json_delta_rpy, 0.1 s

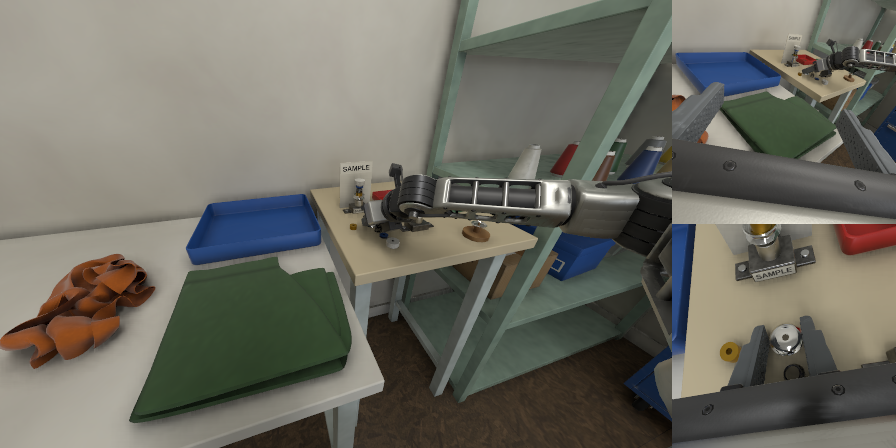R 581 -315 15, 77 -5 -63, -7 -100 0, 32. L 290 257 183, 64 -76 -7, -76 -65 2, 110. Base. Camera 124 -33 299, 81 -32 -49, -36 -93 0

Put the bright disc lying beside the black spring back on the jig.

{"right": {"position": {"x": 0.0, "y": 0.0, "z": 4.0}, "grip": 0.27}}
